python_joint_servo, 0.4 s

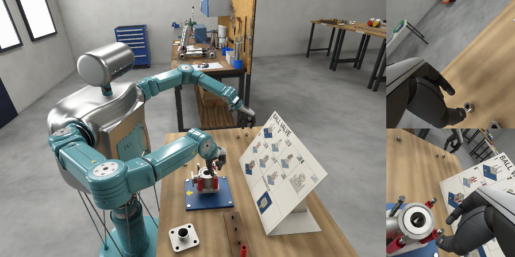R joints 104 33 -94 96 97 -51 -4, 519 -44 152, 0 0 -100, 41 91 0, 13, tips 15 27 124, 15 67 125, 6 43 74. L joints 107 66 -116 86 65 -45 52, 581 468 61, 0 0 -100, -95 -30 0, 16, tips 15 -25 124, 15 -69 125, 6 -43 74. Torso joints 290. Base. Camera 675 -712 740, -29 81 -51, 95 31 -5
right.servo_j([1.807, 0.578, -1.645, 1.679, 1.691, -0.893, -0.068])
right.gripper.move(0.013)
right.move_thumb(0.015, 0.027, 0.124)
right.move_index(0.015, 0.067, 0.125)
right.move_middle(0.006, 0.043, 0.074)
left.servo_j([1.860, 1.159, -2.022, 1.503, 1.131, -0.783, 0.913])
left.gripper.move(0.016)
left.move_thumb(0.015, -0.025, 0.124)
left.move_index(0.015, -0.069, 0.125)
left.move_middle(0.006, -0.043, 0.074)
torso.move(0.290)
base.move(0.000, 0.000, 0.000)

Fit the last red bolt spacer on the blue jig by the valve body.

right.servo_j([1.851, 0.684, -1.680, 1.617, 1.688, -0.901, -0.009])
right.gripper.move(0.018)
right.move_thumb(0.015, 0.024, 0.124)
right.move_index(0.015, 0.069, 0.125)
left.servo_j([1.863, 1.162, -2.021, 1.506, 1.132, -0.786, 0.912])
left.gripper.move(0.017)
left.move_middle(0.006, -0.043, 0.075)
torso.move(0.289)
